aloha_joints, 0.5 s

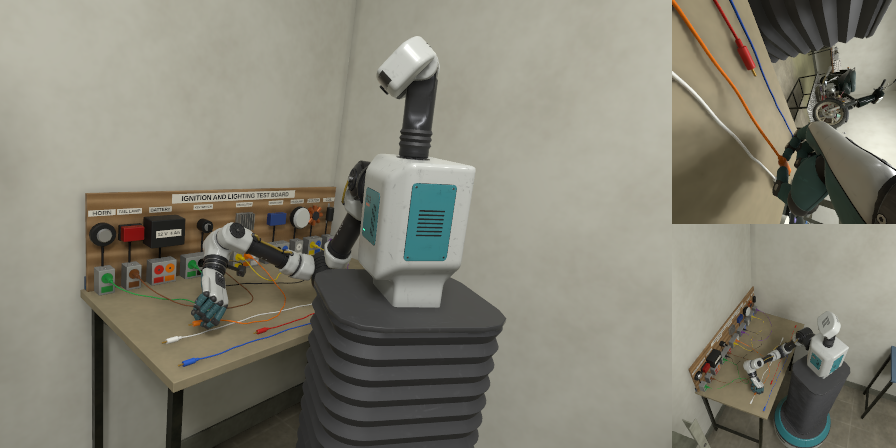R joints 6 27 115 73 -92 -110, 421 -195 32, 53 26 -81, -49 87 -5, 2, tips 18 34 106, 19 58 108, 7 44 66, -9 40 58, -21 40 53. Torso joints 339. Base. Camera 386 826 555, -26 -94 -22, -96 24 12
[0.107, 0.470, 2.001, 1.278, -1.613, -1.911, 0.02, 0.018, 0.034, 0.106, 0.019, 0.058, 0.108, 0.007, 0.044, 0.066, -0.009, 0.040, 0.058, -0.021, 0.040, 0.053, 0.339, 0.000, 0.000, 0.000]

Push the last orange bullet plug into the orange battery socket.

[0.019, 0.678, 2.107, 1.155, -1.345, -1.587, 0.00, 0.018, 0.039, 0.104, 0.019, 0.053, 0.106, 0.007, 0.045, 0.063, -0.010, 0.041, 0.057, -0.021, 0.041, 0.052, 0.339, 0.000, 0.000, 0.000]
